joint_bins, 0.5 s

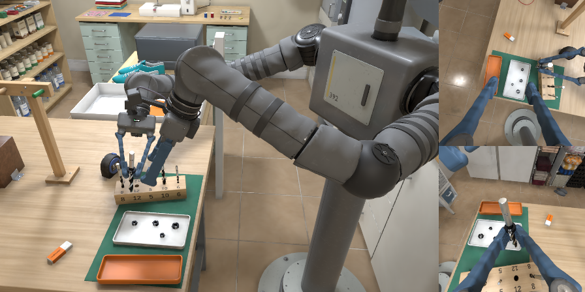R joints 59 32 -43 78 -118 77 -67, 715 -111 153, 38 69 -61, 92 -35 18, 10. L joints 89 17 -67 76 -143 108 -7, 687 23 257, 39 -21 -90, -47 -88 1, 61. Camera 820 601 715, -37 -73 -57, -89 45 0

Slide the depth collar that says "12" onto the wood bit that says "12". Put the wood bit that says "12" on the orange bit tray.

156 109 90 114 105 139 92 0 143 171 117 148 130 140 156 145
